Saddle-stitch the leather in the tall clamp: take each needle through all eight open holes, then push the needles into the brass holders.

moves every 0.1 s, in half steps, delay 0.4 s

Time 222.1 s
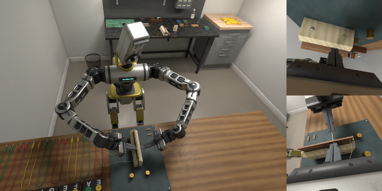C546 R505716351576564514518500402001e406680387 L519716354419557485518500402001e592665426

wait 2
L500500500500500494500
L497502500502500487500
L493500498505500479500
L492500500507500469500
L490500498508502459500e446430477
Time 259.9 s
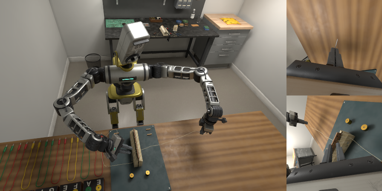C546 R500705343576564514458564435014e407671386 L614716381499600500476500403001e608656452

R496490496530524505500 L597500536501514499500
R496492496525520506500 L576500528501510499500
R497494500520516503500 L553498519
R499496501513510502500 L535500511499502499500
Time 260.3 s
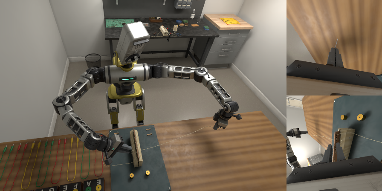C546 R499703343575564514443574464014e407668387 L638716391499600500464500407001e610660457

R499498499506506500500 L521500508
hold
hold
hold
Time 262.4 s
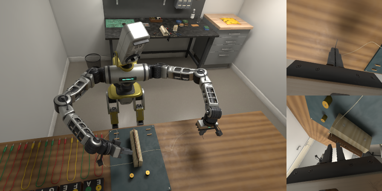C546 R500708342578560515447553566014e408665386 L606715377501600500400501490001e607658450

R504514499541530506500 L385500451501568501500
R507514499534526504500 L387500453500568500500
R510514502525520504500 L384498453499570501500
R517512503516510502500 L384498453499570501500e423500438
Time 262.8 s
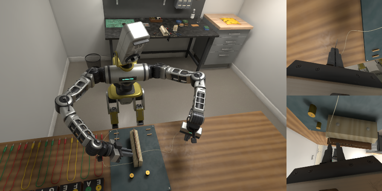C546 R501711342580559515465525590014e410666386 L580715366501600500410501543001e600655437

R521512505 L385500454500568500500
R518510505501500501500 L395502459500556500500
R513506502 L406502465499542501500
R507504502500500500500 L423500476499524501500
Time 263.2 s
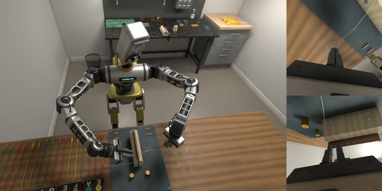C546 R503714342580558514481502598014e411666386 L554715356500600500444500583001e586656423

L437502485500510500500
R500500500 L454502491
L469502493
L485502495
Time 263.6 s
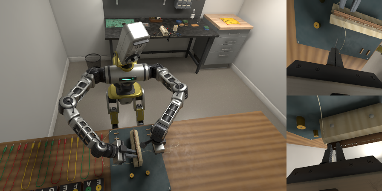C546 R507716342580558515482500598014e414667385 L531715347500600500480500598001e567657411

hold
L500500500
hold
hold
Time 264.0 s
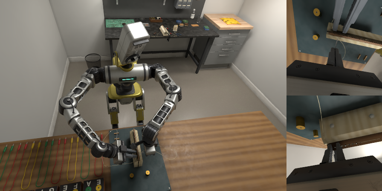C546 R507716342580558515482500598014e414667385 L522716345500600500482500598001e558659408

hold
hold
hold
hold
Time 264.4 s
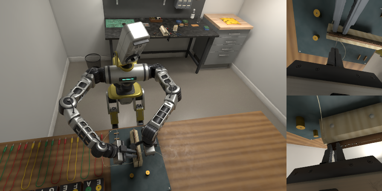C546 R507716342580558515482500598014e414667385 L522716345500600500482500598001e558659408

L496498498
L492498500499500499500
L489500500
L490500498
L492500497
L490500498
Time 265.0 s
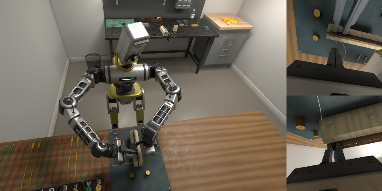C546 R507716342580558515482500598014e414667385 L522716345500600500482500598001e557659408

L490500498
L490500498
L490500498
L490500498
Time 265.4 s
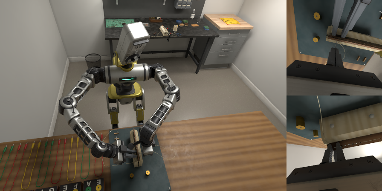C546 R507716342580558515482500598014e414667385 L519716345501600500482501598001e555659407

L489500497
L489500497
L490500498
L492500500
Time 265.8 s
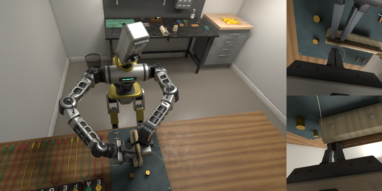C546 R507716342580558515482500598014e414667385 L517716345501600500482501598001e553659407

L492500500
L493500498
hold
hold
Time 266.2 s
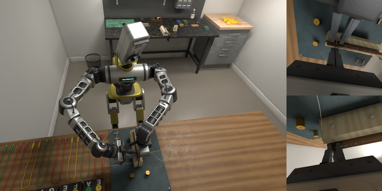C546 R507716342580558515482500598014e414667385 L515716344501600500482501598001e551659407

hold
hold
R500500500500500500486
hold
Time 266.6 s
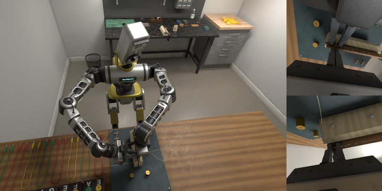C546 R507716342580558515482500598014e414667385 L514716344501600500482501598001e550659406

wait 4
L500500500500500500510
hold
hold
hold
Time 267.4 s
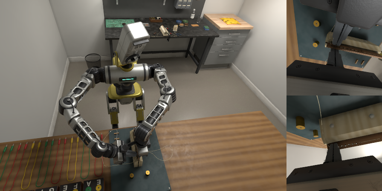C546 R507716342580558515482500598001e414667385 L514716344501600500482501598001e550659406

hold
hold
L500500500500500503500
R497500500 L500500500500500506500
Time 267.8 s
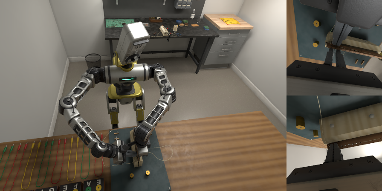C546 R507716342580558515482500598001e414667385 L514716344501600500482501598010e550659406

R493500498 L500500500498500513500
R490500498 L500502500496500523500
R489500497 L500502500495500532500
R489500497 L500502500492500541500
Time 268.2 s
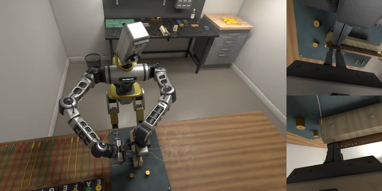C546 R507716342580558515482500598001e414667385 L514716344500600500482500598010e550659406

R487500498 L500500500491500546500
R489500500 L500500500491500549500
R490500498 L497500500491500549500
R489500497 L497500500490500548500
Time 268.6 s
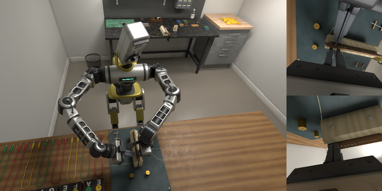C546 R505716342580558515482500598001e413667385 L514716344484599497482500598010e559661408

R489500497 L499500499490500545500e545544524
R489500497 L500500500493500537500
R490500498 L500498500496500528500
R492500500 L500500500497500520500
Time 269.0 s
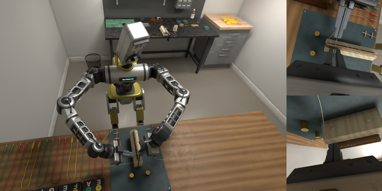C546 R502716342580558515482500598001e411667385 L514716344450586491482500598010e575670413

R494500500 L500500500498500510500
hold
L499500499500500500500
hold
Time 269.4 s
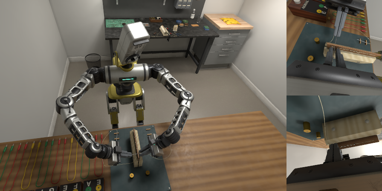C546 R500716341580558515482500598001e410667386 L513716344428568487482500598010e582678417

hold
L500500500500500500489
hold
hold
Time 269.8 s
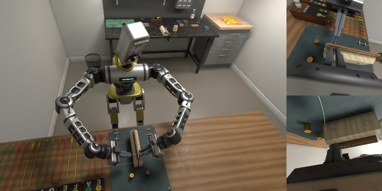C546 R499716341580558515482500598001e409667386 L513716344425564486482500598010e583680418

hold
hold
hold
R500500500500500500510
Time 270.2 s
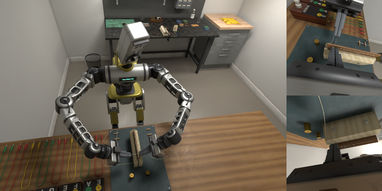C546 R499716341580558515482500598001e409667386 L513716344425564486482500598001e583680418

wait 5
R500500500499500501500
R501500501498500507500
R504500502498500516500
R507500502495500524500
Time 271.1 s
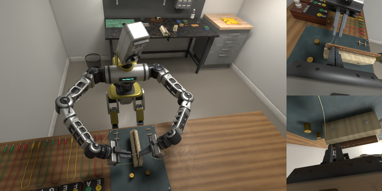C546 R499716341580558515482500598011e409667386 L513716344425564486481500598001e583680418

R508502500493500534500
R511502503492500544500
R513500502490500551500
R513500502490500553500
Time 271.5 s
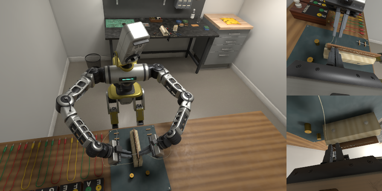C546 R500716341575564514482500598011e411665386 L513716344425564486482500598001e583680418

R513500502490500553500e590464508
R513500502490500551500e589482510
R513500502490500548500e586498510
R513500502492500541500e575508509
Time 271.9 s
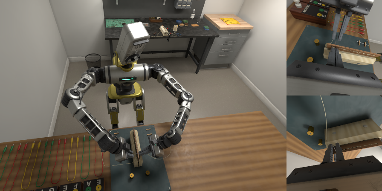C546 R502716342549586509481500598011e423653386 L513716344425564486482500598001e583680418

R510500502493500531500e559512508
R504500502495500521500
R503500503497500511500
hold
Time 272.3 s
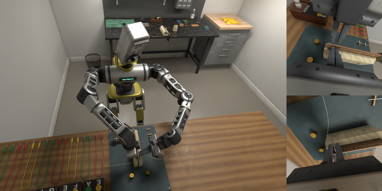C546 R505716342514599502481500598011e443648388 L513716344425564486481500598001e583680418

R501500499500500500500
hold
hold
hold
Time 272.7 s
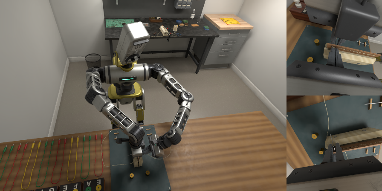C546 R506716343500600499481501598011e452649389 L513716344425564486482500598001e583680418

R500500500500500500495
R500500500500500500495
R500500500500500500495
hold
hold
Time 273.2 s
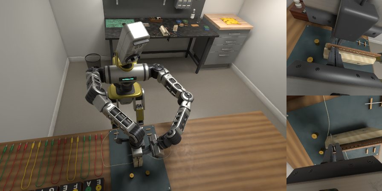C546 R507716342500600500482500598011e453650389 L513716344425564486482500598001e583680418

hold
L500500500500500500513
hold
hold
